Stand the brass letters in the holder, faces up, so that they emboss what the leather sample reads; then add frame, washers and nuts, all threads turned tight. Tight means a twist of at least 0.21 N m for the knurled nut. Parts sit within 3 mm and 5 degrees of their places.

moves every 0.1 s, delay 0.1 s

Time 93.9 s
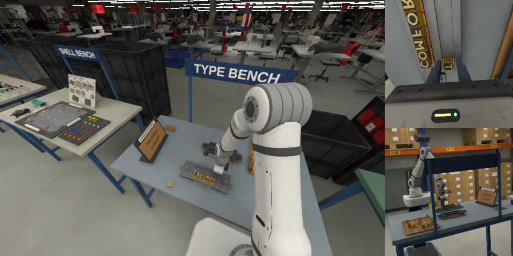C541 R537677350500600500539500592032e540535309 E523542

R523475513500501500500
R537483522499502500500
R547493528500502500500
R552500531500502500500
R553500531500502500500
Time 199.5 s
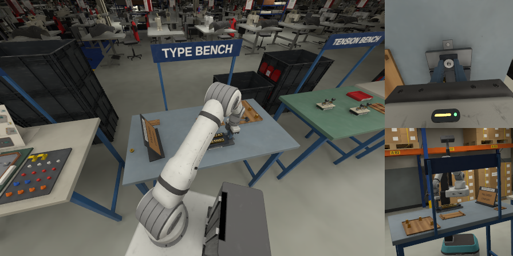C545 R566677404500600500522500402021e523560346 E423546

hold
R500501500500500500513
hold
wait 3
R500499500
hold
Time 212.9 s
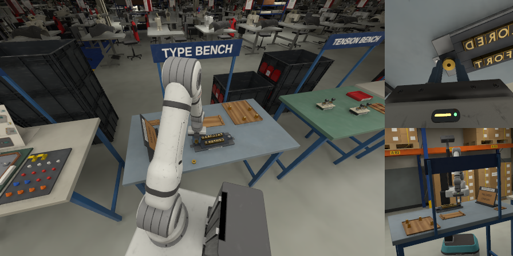C545 R507675391500600500596500471027e492539341 E423546

R500501499500562500500
R500501499500562500500
R500501499500563500500
R500501499500563500500
R500501499500563501500
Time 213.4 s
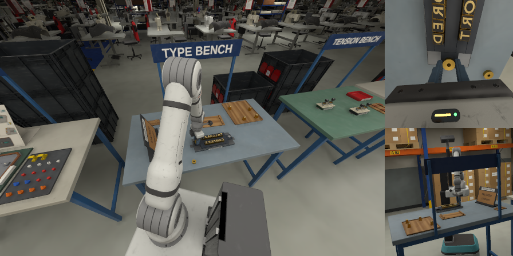C545 R507675391500600500527500404027e492539341 E423546

R500501500500563501500
R500501500500563500500
R500501500500562500500
R500501500500562500500
R500501500500559500500
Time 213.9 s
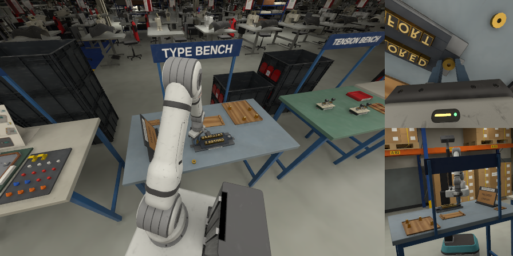C545 R507675391500600500425500434027e492539341 E423546

R500501500500538500500
R500501500500515500500
hold
hold
R500501500500500500510
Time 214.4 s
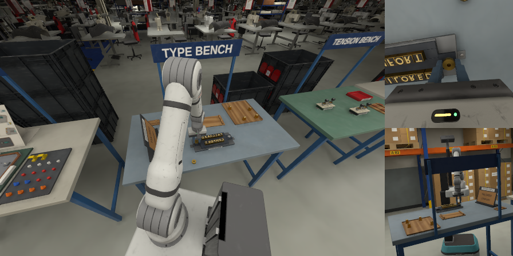C545 R507675391500600500401500484027e492539341 E423546

R500501500500500500507
hold
hold
R500500500500496500500
R500499500500476500500
R500499500500453500500
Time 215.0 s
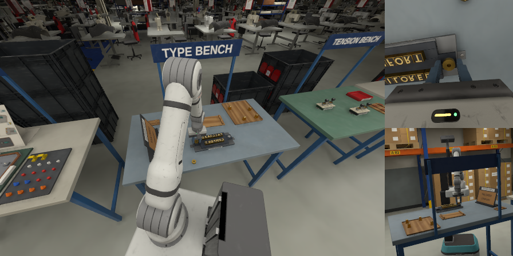C545 R507675391500600500402500482034e492539342 E423546

R500500500500441500500
R500500500500438500500
R500500500500438500500
R500500500500438500500
R500500500500438500500
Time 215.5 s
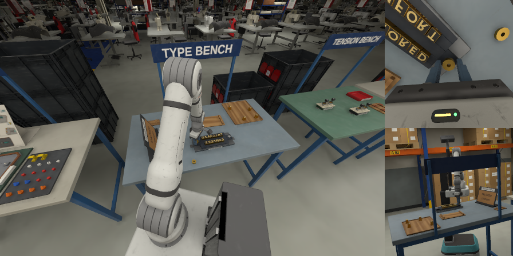C545 R507675391500600500461500408034e492539341 E423546

R500500500500438500500
R500499500500438500500
R500499500500438500500
R500500500500438500500
R500500500500438500500
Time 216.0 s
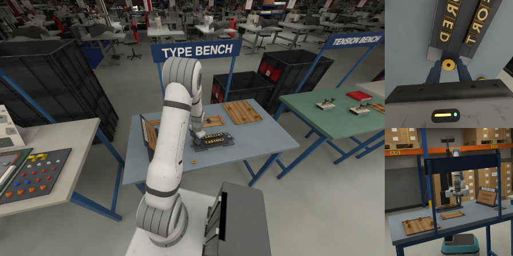C545 R507675391500600500567500425034e492539341 E423546

R500500500500438500500
R500500500500438500500
R500500500500438500500
R500500500500438500500
R500500500500438500500
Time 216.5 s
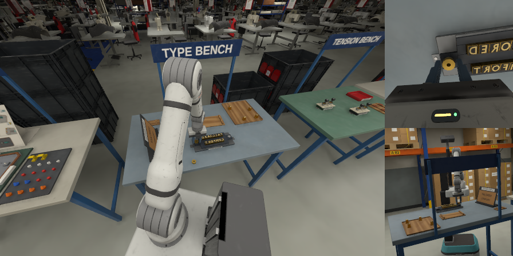C545 R507675391500600500596500528034e492539341 E423546

R500500500500438500500
R500500500500439500500
R500499500500439500500
R500499500501438500500
R499500500501438500500
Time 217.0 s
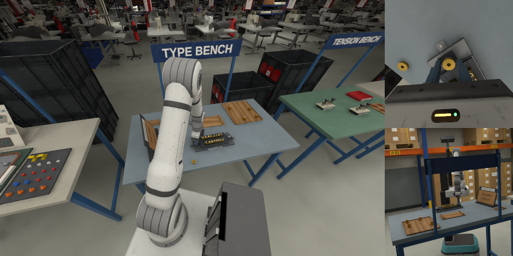C545 R507675391500600500517500599034e492539342 E423546

R500500500500438500500
R500500500500442500466
R500500500500463500500
R500500500500486500500
hold
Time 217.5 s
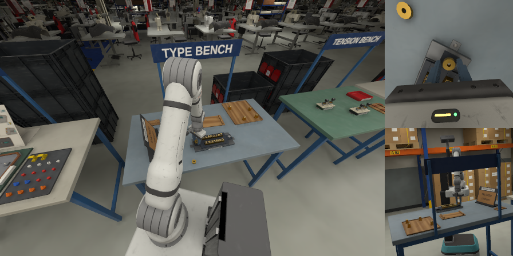C545 R507675391500600500427500569033e492539341 E423546

hold
hold
R500500500500504500500
R500500500500525500500
R500500500500548500500
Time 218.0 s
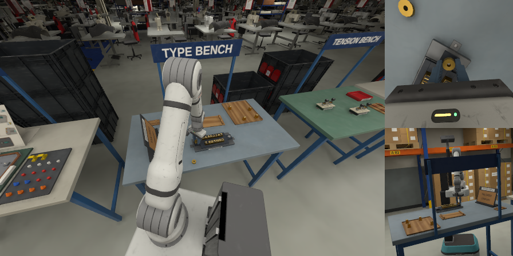C545 R507675391500600500427500568027e492539342 E423546

R500500500500559500500
R500500500500561500500
R500500500500562500500
R500500500500562500500
R500500500500562500500
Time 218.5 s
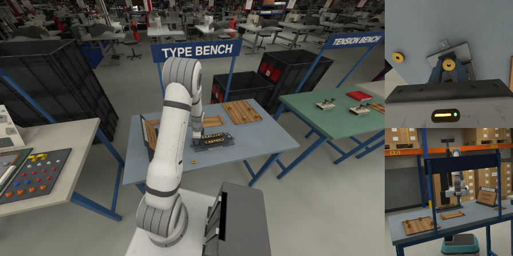C545 R507675391500600500518500598027e492539342 E423546

R500500500500562500500
R500500500500562500500
R500500500500562500500
R500500500500562500500
R500500500500562500500
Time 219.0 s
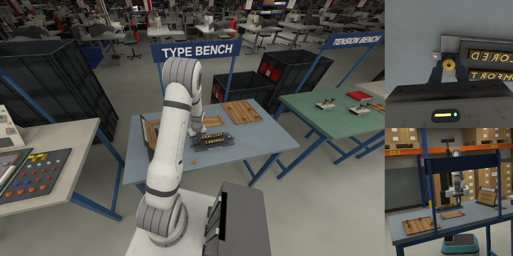C545 R507675391500600500596500527027e492539342 E423546

R500500500500562500500
R500500500500562500500
R500500500500562500500
R500500500500562500500
R500500500500562500500
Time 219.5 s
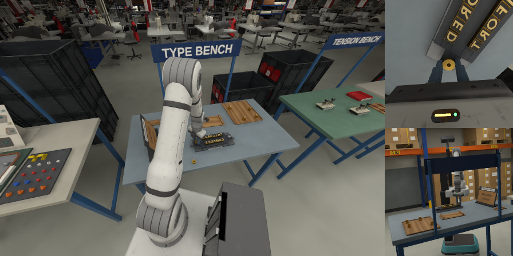C545 R507675391500600500566500425027e492539342 E423546

R500500500500562500500
R500500500500562500500
R500500500500562500500
R500500500500562500500
R500500500500562500500
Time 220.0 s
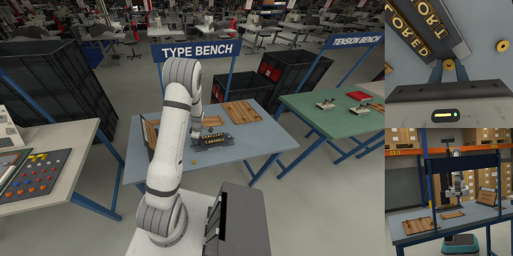C545 R507676391500600500460500408027e492539342 E423546

R500500500500562500500
R500500500500558500500
R500500500500537500500
R500500500500514500500
hold
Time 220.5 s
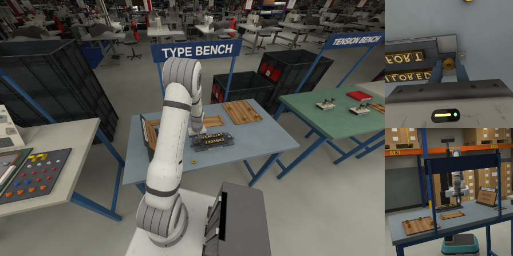C545 R507676391500600500402500482027e492539342 E423546

hold
R500500500500500500510
R500500500500500500507
hold
hold
R500499500500496500500
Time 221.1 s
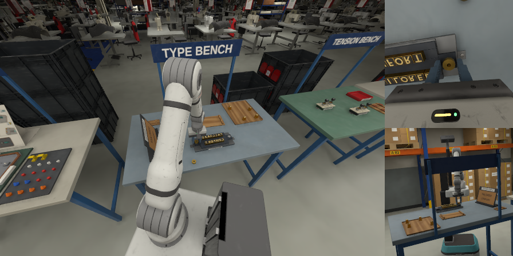C545 R507676391500600500401500484034e492539342 E423546

R500499500500475500500
R500500500500453500500
R500500500500441500500
R500500500500438500500
R500500500500438500500
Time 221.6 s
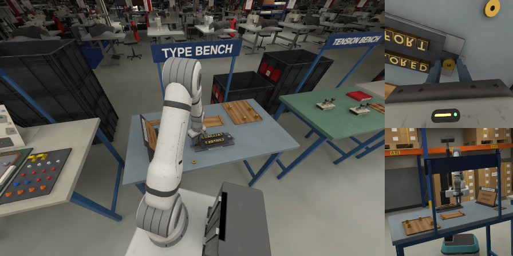C545 R507676391500600500425500434034e492539342 E423546

R500500500500438500500
R500500500500438500500
R500500500500438500500
R500500500500438500500
R500500500500438500500
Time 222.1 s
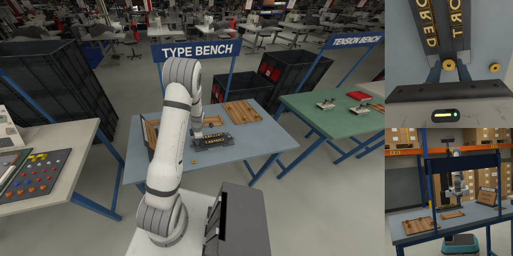C545 R507676391500600500528500404034e492539342 E423546

R500499500499438500500
R500499500499438500500
R500500500500438500500
R500500500500439500500
R500500500500439500500
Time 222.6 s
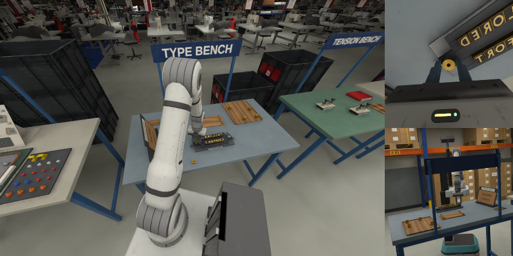C545 R507676391500600500599500484034e492539342 E423546

R500500500500438500500
R500500500500438500500
R500500500500438500500
R500500500500438500500
R500500500500438500500
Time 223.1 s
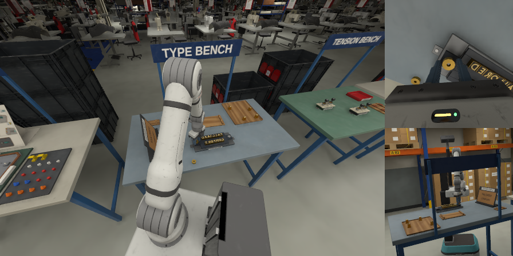C545 R507676391500600500558500582034e492539342 E423546

R500500500500438500500
R500500500500438500500
R500500500500438500500
R499499500500442500466
R499499500500463500500
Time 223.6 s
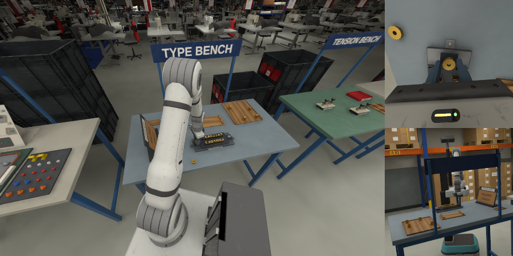C545 R507676391500600500451500587034e492539342 E423546

R500500500500486500500
hold
hold
hold
R500500500500504500500
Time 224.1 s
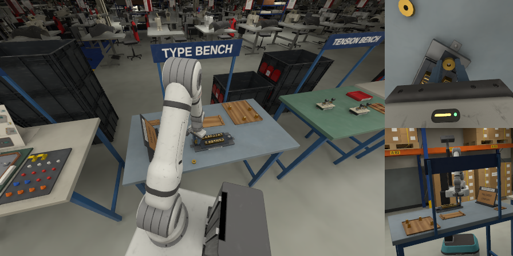C545 R507675391500600500426500567026e492539342 E423546

R500500500500525500500
R500500500500548500500
R500500500500559500500
R500500500500561500500
R500500500500562500500
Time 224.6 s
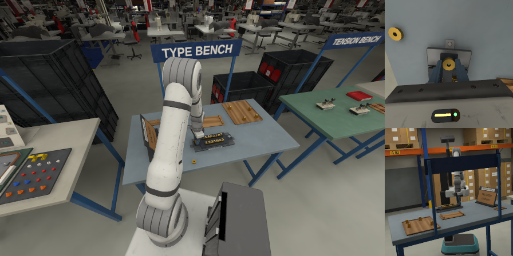C545 R507675391500600500473500596026e492539342 E423546

R500500500500562500500
R500500500500562500500
R500500500500562500500
R500500500500562500500
R500500500500562500500
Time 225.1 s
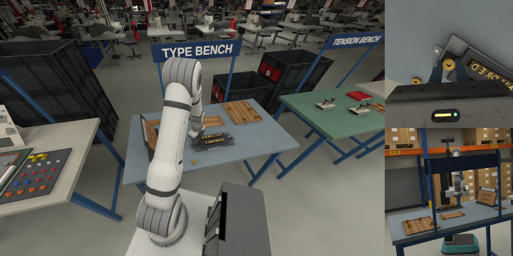C545 R507676391500600500575500566026e492539342 E423546

R500500500500562500500
R500500500500562500500
R500500500500562500500
R500500500500562500500
R500500500500562500500
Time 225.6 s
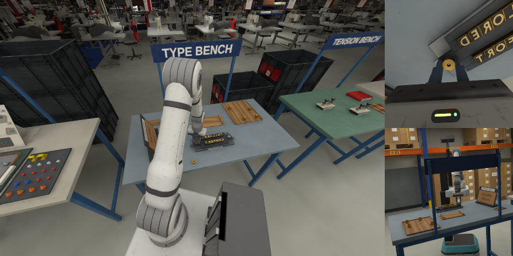C545 R507676391500600500592500461026e492539342 E423546

R500500500500562500500
R500500500499562500500
R500500500499562500500
R500500500500562500500
R500500500500562500500
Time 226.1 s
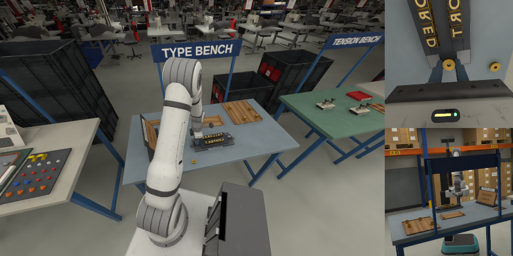C545 R507676391500600500504500400026e492539342 E423546

R500500500500562500500
R500500500500562500500
R500500500500562500500
R500500500500558500500
R500500500500537500500
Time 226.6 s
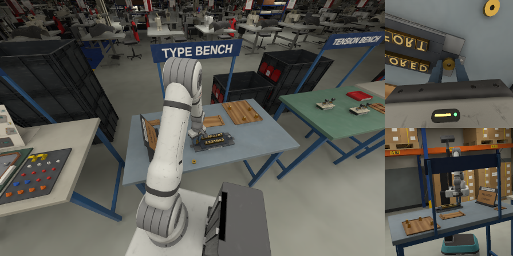C545 R507676391500600500412500453026e492539342 E423546

R500500500500514500500
hold
hold
R500500500500500500510
R500500500500500500508
hold
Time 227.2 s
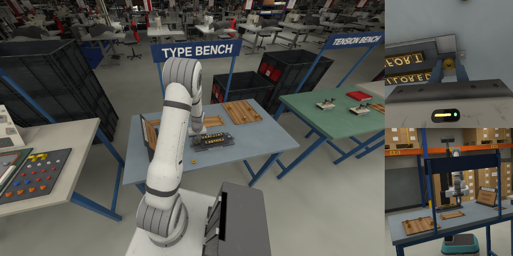C545 R507676391500600500401500484026e492539342 E423546

hold
R500500500500496500500
R500500500500475500500
R500500500500453500500
R500500500500441500500
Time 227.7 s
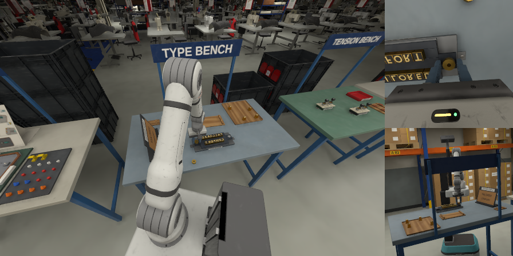C545 R507676391500600500404500470034e492539342 E423546

R500500500500438500500
R500500500500438500500
R500500500500438500500
R500500500500438500500
R500500500500438500500
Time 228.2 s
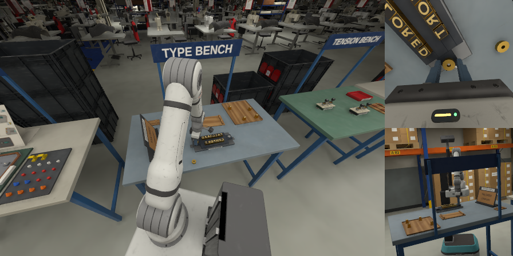C545 R507676391500600500483500401034e492539342 E423546

R500500500500438500500
R500500500500438500500
R500499500500438500500
R500499500500438500500
R500500500500438500500
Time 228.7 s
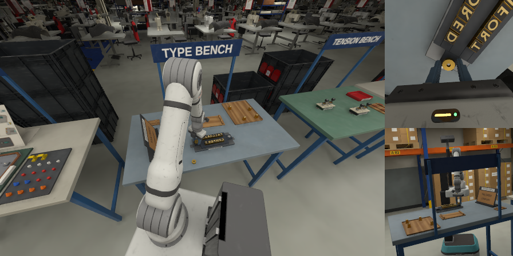C545 R507676391500600500582500442034e492539342 E423546

R500500500500439500500
R500500500500439500500
R500500500500438500500
R500500500500438500500
R500500500500438500500
